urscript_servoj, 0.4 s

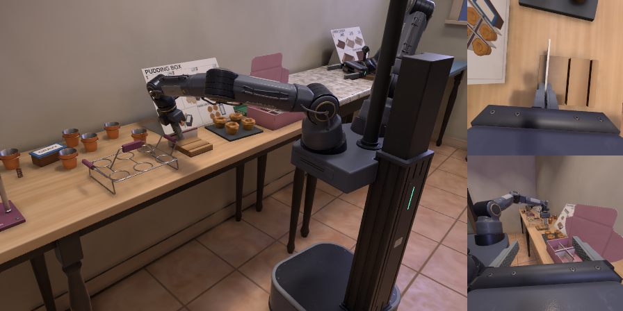R joints 56 19 14 117 49 90 29, 338 -230 247, 19 98 -7, 98 -18 11, 110. L joints 65 59 60 61 -47 80 -98, 493 498 48, 5 -35 -94, -99 -16 0, 2. Torso joints 556. Base. Camera -699 1095 598, 73 -53 -44, -58 -82 3
servoj([0.9777, 0.3243, 0.2441, 2.0400, 0.8541, 1.5765, 0.5041]) # right
rq_move(0) # right
servoj([1.1418, 1.0275, 1.0539, 1.0585, -0.8278, 1.4025, -1.7021]) # left
rq_move(250) # left
set_torso([0.556])
set_base([0.000, 0.000, 0.0000])

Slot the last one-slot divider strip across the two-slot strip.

servoj([1.1345, 0.9769, 1.0679, 1.0522, -0.7967, 1.4480, -1.6937]) # left
rq_move(255) # left
set_base([0.000, 0.000, 0.0003])
